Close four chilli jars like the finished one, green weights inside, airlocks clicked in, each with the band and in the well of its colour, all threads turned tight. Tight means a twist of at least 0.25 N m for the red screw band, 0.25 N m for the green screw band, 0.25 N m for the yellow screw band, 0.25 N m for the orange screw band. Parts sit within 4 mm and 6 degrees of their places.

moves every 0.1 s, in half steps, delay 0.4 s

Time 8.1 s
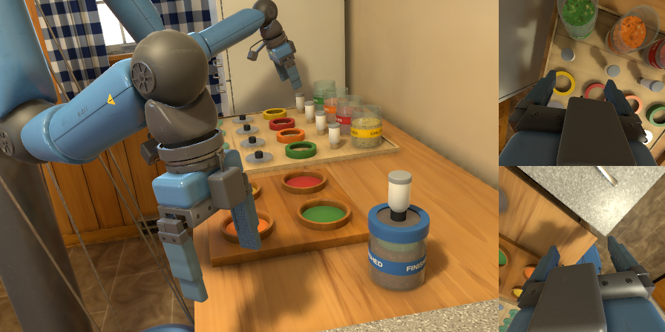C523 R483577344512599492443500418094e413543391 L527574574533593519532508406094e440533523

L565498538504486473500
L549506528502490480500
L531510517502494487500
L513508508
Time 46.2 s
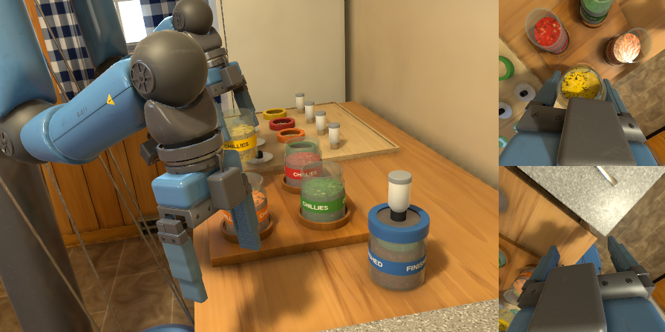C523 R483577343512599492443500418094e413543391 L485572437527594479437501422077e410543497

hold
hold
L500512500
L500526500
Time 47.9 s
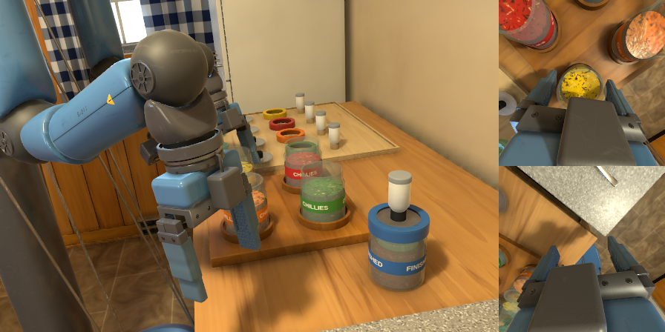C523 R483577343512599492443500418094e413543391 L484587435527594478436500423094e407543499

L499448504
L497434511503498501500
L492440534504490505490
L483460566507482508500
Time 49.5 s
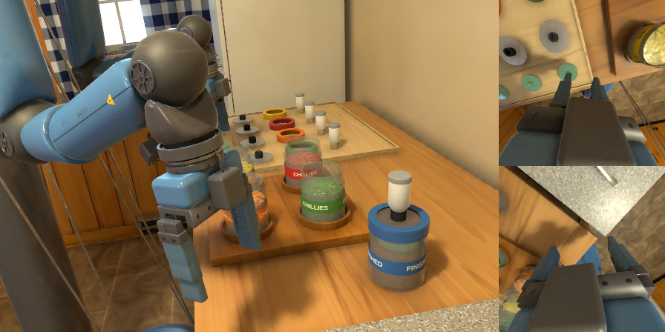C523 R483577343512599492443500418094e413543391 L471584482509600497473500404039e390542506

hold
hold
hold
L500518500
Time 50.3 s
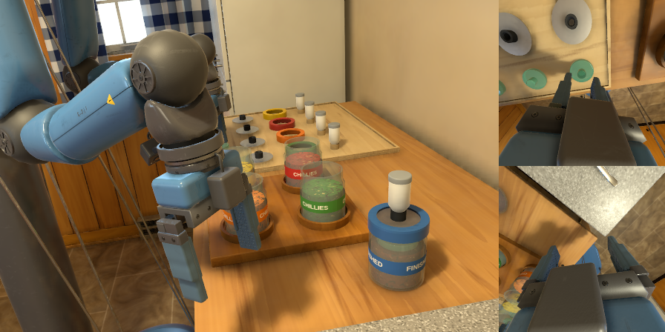C523 R483577343512599492443500418094e413543391 L469592487507600498477500403039e388542506

hold
hold
L500498500500500500470
hold
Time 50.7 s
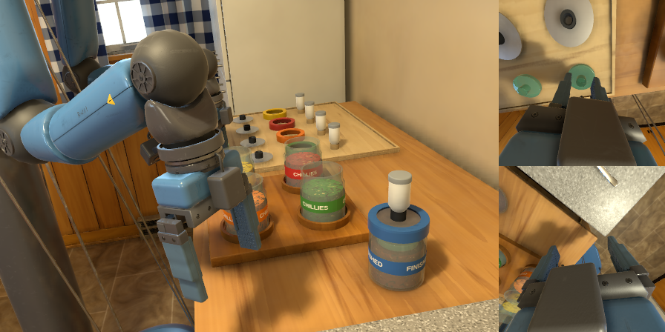C523 R483577343512599492443500418094e413543391 L470599487507600499477500403039e388542506

hold
hold
hold
hold
L500496500499500498500
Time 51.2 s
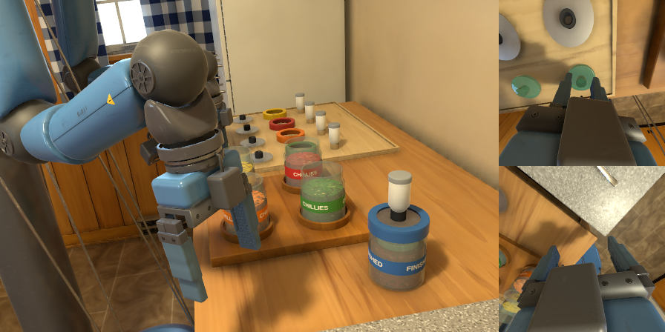C523 R483577343512599492443500418094e413543391 L470599487507600499477500403019e388542506

L503476497498500494500
L506452494499500490500
L511426488496502482500
L517408480495504477500
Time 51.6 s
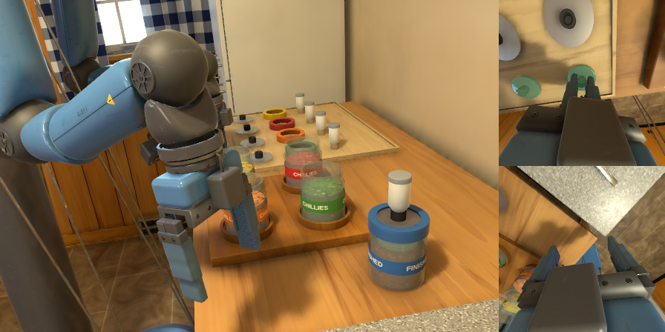C523 R483577343512599492443500418094e413543391 L470598487508600498477500403018e388542506

L527410466495506477500
L536422449493508479500
L547446430496510487500
L556470419498512494500
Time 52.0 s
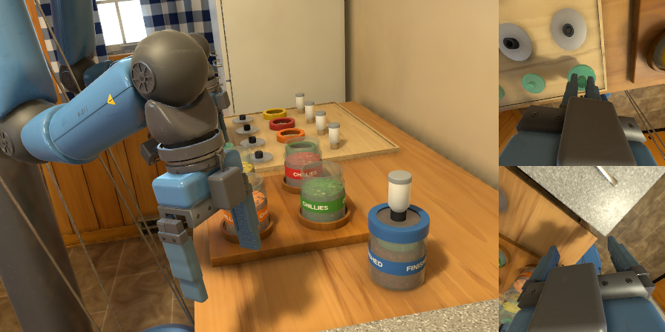C523 R483577344512599492443500418094e413543391 L472584484520598495476500403018e385541507

L559484414497514499500
L558490412498514501500
L555492411500514500500
L554492413499516498500
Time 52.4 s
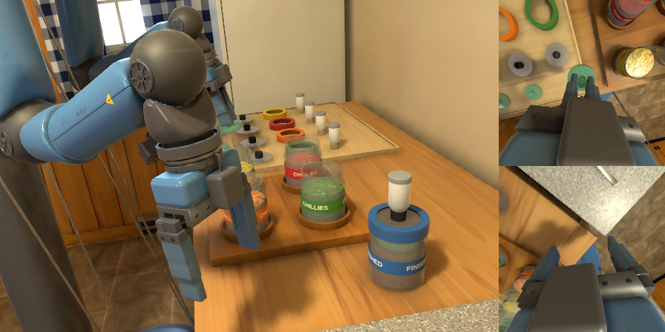C523 R483577344512599492443500418094e413543391 L482571469530595491468501405018e396543506

L554492413499516498500
L554492413500514500500
L556490413498514501500
L556492413498514501500
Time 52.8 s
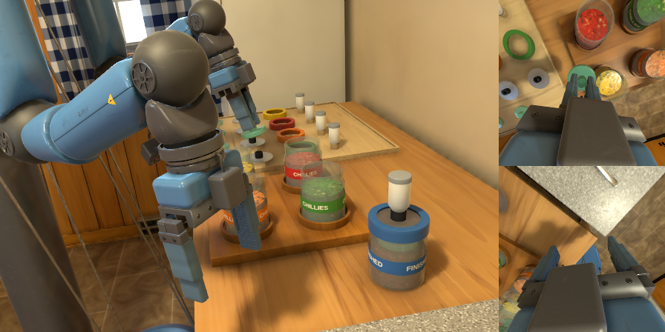C523 R483577343512599492443500418094e413543391 L495569449529595487458501409018e414542496

L557492415500514500500
L555492415500514500500
L550496419504514507500
L544500429511512513500
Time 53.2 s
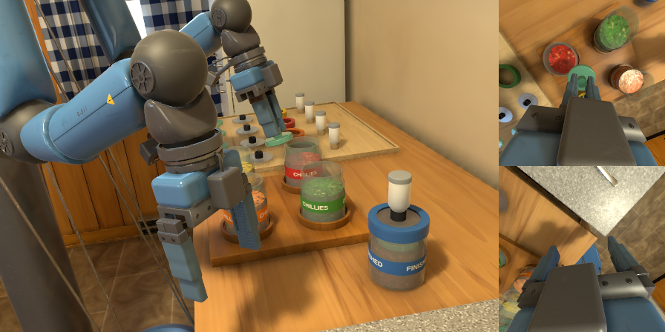C523 R483577344512599492443500418094e413543391 L507568430527595484448500414018e430537483

L532504450514508519500
L518506471515506520500
L508508487512504517500
L503508495508502512500
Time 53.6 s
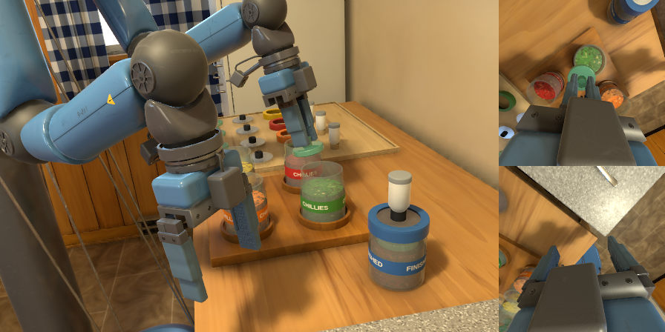C523 R483577343512599492443500418094e413543391 L519567410518598487439501421018e446526469

L498506501
L498500501
L498498501500500500500
L500498500
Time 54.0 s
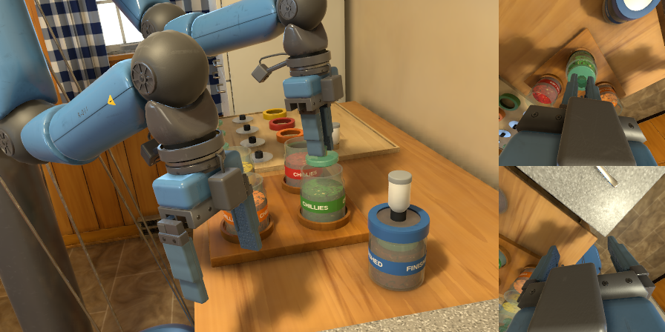C523 R483577343512599492443500418094e413543391 L521569407506600495437500422018e455514460

L500504500
L500520500
L499536503501498502500
L499544503
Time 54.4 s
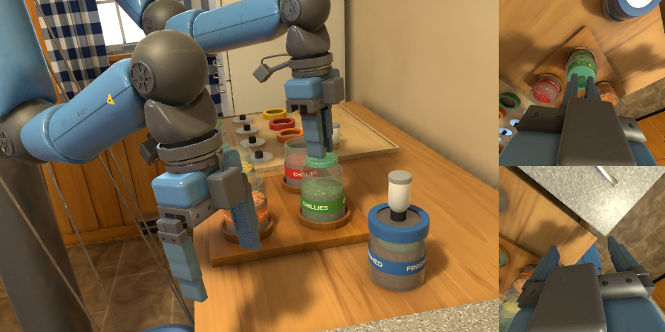C523 R483577344512599492443500418094e413543391 L521569407506600495437500422018e456514460

L500542500
L500534500
L500522500
L500510500
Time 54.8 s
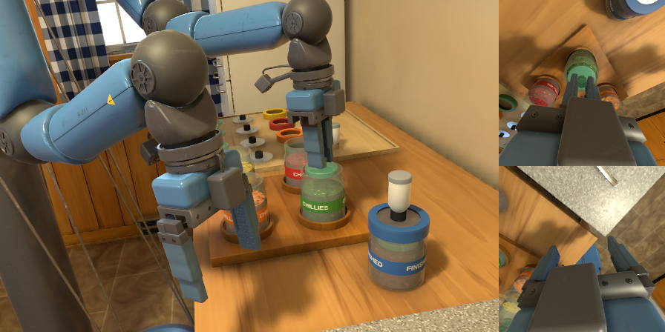C523 R483577343512599492443500418094e413543391 L521578407505600496438500422018e456514460

L498506501
hold
hold
L498504501
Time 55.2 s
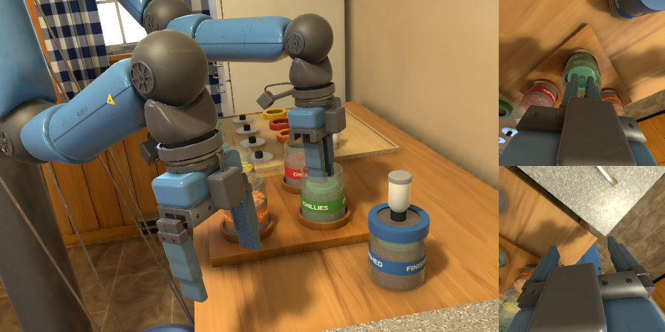C523 R483577344512599492443500418094e413543391 L521581407505600496438500422018e457513460

L498502501500500500510
L498500501500500500507
hold
hold
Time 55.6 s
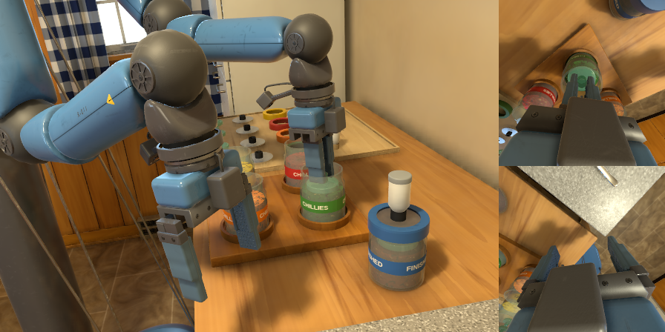C523 R483577344512599492443500418094e413543391 L521581407505600496438500422018e456513460

hold
hold
hold
hold
L500496500
